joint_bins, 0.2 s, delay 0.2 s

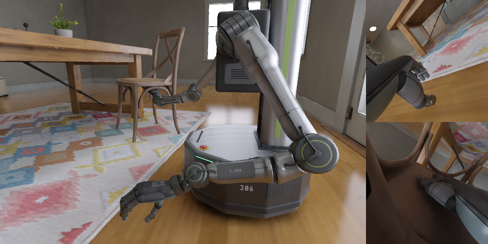R joints 32 33 41 -119 -55 -27, 733 -721 497, 13 -30 94, 75 -59 -29, 57, tips 84 104 101, 41 174 111, 7 184 120, -28 175 113, -58 146 99. L joints -34 24 113 -14 -21 42, 358 471 131, 41 11 -91, -87 -23 -43, 55, tips 18 -19 148, 25 -92 149, 5 -92 149, -15 -93 145, -33 -95 130. Torso joints 187. Camera 74 1044 613, 21 -94 -26, -98 -22 0

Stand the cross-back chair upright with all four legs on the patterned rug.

127 127 126 130 131 125 130 127 128 128 128 128 128 128 129 126 128 129 127 127 129 126 128 128 128 128 128 127 124 128 128 128 128 128 128 128 128 128 128 128 128 128 128 128 128
